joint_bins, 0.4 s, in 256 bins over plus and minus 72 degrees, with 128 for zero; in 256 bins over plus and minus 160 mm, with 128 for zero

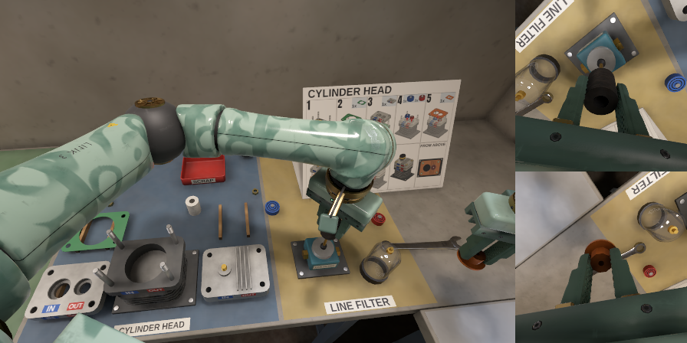R joints 120 50 -129 114 -105 78 -147, 422 -260 183, 0 0 -100, -4 100 0, 22. L joints 81 9 -87 93 110 -110 94, 421 -26 145, 3 -2 -100, 42 91 -1, 32. Torso joints 387. Base. Head 19 47. Camera 125 26 584, 65 22 -73, 33 -95 0

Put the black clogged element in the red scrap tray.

128 128 128 128 128 128 128 0 135 142 128 134 135 128 140 63 128 128 128 128 128 128
